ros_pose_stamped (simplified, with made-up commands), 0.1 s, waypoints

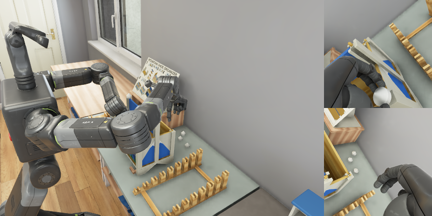R 534 -224 1182, 0 0 -100, 87 50 0, 60, tips 15 9 124, 24 84 125, 6 84 125, -10 40 66, -22 39 59. L 405 -120 1037, 1 0 -100, -100 0 -1, 25, tips 15 -26 124, 24 -66 125, 6 -66 125, -10 -42 56, -22 -42 51. Base. Camera -2 -944 1719, 48 73 -49, 85 -53 4
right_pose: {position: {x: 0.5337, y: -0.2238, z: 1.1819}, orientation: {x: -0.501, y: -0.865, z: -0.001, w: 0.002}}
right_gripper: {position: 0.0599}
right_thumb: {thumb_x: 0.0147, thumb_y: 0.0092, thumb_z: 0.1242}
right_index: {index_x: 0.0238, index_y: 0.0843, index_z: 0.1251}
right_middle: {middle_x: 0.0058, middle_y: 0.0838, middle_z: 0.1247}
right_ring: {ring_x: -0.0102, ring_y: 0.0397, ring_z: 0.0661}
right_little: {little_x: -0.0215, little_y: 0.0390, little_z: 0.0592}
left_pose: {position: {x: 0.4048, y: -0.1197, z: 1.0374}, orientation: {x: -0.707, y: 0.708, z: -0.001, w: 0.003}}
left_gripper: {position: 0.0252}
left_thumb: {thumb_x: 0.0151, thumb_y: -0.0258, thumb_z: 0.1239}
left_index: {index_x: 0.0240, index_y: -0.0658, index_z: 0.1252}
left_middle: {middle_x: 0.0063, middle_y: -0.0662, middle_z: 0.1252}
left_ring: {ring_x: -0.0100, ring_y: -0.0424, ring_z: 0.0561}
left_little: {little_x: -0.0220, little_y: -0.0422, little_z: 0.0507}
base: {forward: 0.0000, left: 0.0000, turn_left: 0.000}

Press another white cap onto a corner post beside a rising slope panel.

right_pose: {position: {x: 0.5340, y: -0.2236, z: 1.1819}, orientation: {x: -0.502, y: -0.865, z: 0.000, w: 0.001}}
right_gripper: {position: 0.0588}
right_thumb: {thumb_x: 0.0148, thumb_y: 0.0093, thumb_z: 0.1242}
right_index: {index_x: 0.0238, index_y: 0.0845, index_z: 0.1251}
right_middle: {middle_x: 0.0057, middle_y: 0.0839, middle_z: 0.1247}
right_ring: {ring_x: -0.0104, ring_y: 0.0398, ring_z: 0.0655}
right_little: {little_x: -0.0210, little_y: 0.0379, little_z: 0.0579}
left_pose: {position: {x: 0.4051, y: -0.1198, z: 1.0323}, orientation: {x: -0.712, y: 0.702, z: 0.000, w: 0.001}}
left_gripper: {position: 0.0113}
left_thumb: {thumb_x: 0.0157, thumb_y: -0.0326, thumb_z: 0.1225}
left_index: {index_x: 0.0227, index_y: -0.0619, index_z: 0.1244}
left_middle: {middle_x: 0.0062, middle_y: -0.0625, middle_z: 0.1241}
left_ring: {ring_x: -0.0095, ring_y: -0.0412, ring_z: 0.0571}
left_little: {little_x: -0.0214, little_y: -0.0418, little_z: 0.0510}
base: {forward: -0.0001, left: -0.0001, turn_left: 0.000}
